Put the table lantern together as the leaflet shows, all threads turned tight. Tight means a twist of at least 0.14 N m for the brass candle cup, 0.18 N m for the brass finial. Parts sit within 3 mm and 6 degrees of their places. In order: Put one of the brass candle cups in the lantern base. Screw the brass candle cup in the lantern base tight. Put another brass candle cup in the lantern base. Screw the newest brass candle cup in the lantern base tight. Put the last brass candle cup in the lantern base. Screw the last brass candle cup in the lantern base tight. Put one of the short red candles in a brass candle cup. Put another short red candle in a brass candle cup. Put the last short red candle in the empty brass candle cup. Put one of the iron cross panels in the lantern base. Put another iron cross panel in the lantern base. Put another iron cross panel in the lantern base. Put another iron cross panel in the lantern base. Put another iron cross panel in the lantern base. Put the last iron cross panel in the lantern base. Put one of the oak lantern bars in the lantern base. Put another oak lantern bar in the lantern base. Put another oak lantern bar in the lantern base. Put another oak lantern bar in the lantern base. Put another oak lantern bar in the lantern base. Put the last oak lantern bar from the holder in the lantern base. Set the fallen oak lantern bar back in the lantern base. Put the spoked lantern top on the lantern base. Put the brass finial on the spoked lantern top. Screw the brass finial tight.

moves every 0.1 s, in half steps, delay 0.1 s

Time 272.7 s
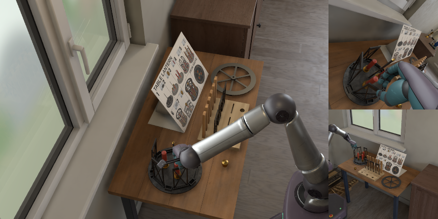C550 R499856478500600500475500597013t515533625i523560625m506561625r490540566l478539559e581757464

hold
hold
R506490507500498500500t500496500i500504501m500503500
R513478516500492500500
R532460546500480500500i500503500
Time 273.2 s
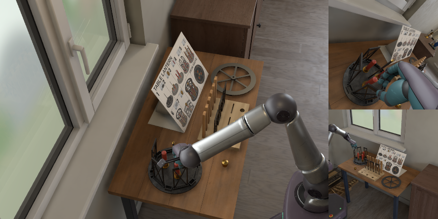C550 R499855478500600500475500597014t515532625i524561625m506562625r490540566l478539559e582756464

R550450577500466500500m500501500
R567456605499456502500e607462511
R577472619499450502500
R581488625500446500500
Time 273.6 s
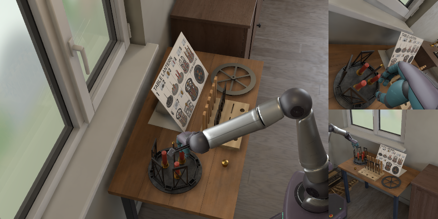C550 R506848490500600500459500591020t515529625i524564625m506564625r490540566l478539559e595750465

R581496625500444500500
R580500622500446500500e587506552
R580500622500448500500e597524584
R581500625500448500500e614548612
